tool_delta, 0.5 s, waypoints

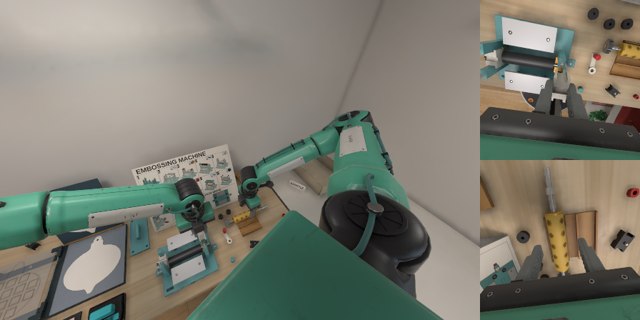R 38 678 431, 0 100 0, 46 0 -89, 57. L -139 579 281, 0 100 1, 90 0 43, 23. Base. Camera 750, 0 66 75, 100 0 0

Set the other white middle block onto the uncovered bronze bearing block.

R500500500 L499499531500500500477 B500500500
